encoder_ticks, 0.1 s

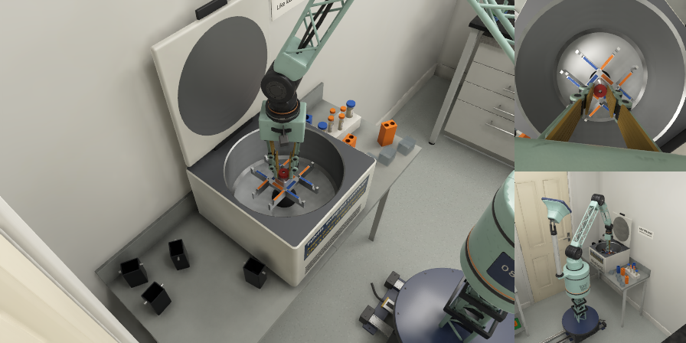R joints 70 41 113 0 26 77, 276 -664 234, 0 0 -100, 55 -84 0, 32. Torso joints 237. Base. Camera 875 -159 1167, -45 -46 -77, -66 74 -6
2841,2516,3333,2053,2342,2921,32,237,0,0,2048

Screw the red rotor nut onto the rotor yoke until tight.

2841,2515,3333,2052,2342,3164,22,237,0,0,2048
